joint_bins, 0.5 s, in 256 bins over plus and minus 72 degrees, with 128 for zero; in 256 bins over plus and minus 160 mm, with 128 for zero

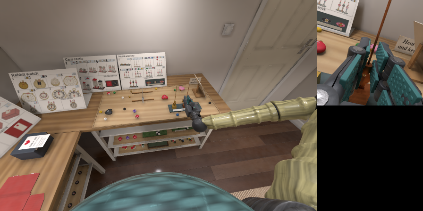R joints 99 62 44 130 -30 73 122, 718 -287 97, 100 2 -5, 2 -100 0, 12. Torso joints 577. Base. Head -7 45. Camera 131 -11 653, 70 -9 -71, -12 -99 0

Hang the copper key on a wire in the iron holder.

126 127 128 127 127 129 129 1 127 128 128 128 128 128
